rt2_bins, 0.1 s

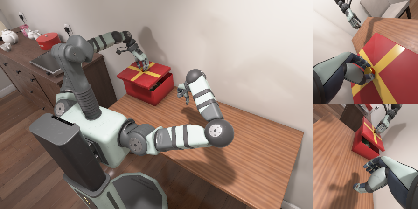R 396 -245 190, -1 1 -100, 61 79 0, 52, tips 13 7 104, 18 72 105, 3 72 105, -11 72 102. L 550 96 202, 1 1 -100, 11 99 1, 20, tips 13 -22 104, 18 -54 105, 4 -56 105, -11 -49 102. Base. Camera -293 -563 863, 60 42 -67, 49 -87 -11

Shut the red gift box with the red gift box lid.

0 128 128 128 128 128 128 90 128 128 128 128 128 128 128 128 128 128 128 128 133 127 128 128 128 128 239 128 128 128 128 128 128 128 128 128 128 128 128 128 128 128
